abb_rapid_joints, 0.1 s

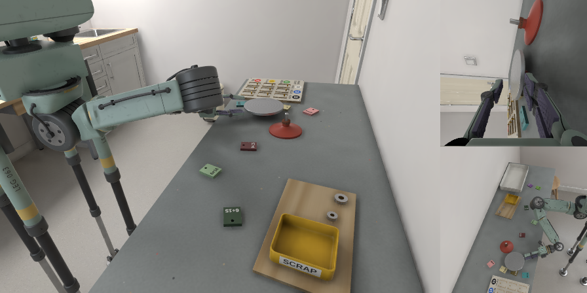R joints -21 105 -110 133 14 -104 21, 450 504 57, 73 67 -14, -2 -19 -98, 42. Torso joints 594. Camera 891 -302 452, -47 71 -53, 85 53 -5
MoveAbsJ [-21.1,105.2,-110.3,133.1,13.7,-104.2,21.1], vmax, fine, tool0;
g_MoveTo 41.5;
Set_torso [593.8];

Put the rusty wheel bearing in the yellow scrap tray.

MoveAbsJ [-16.2,110.4,-106.4,134.6,20.5,-96.4,11.7], vmax, fine, tool0;
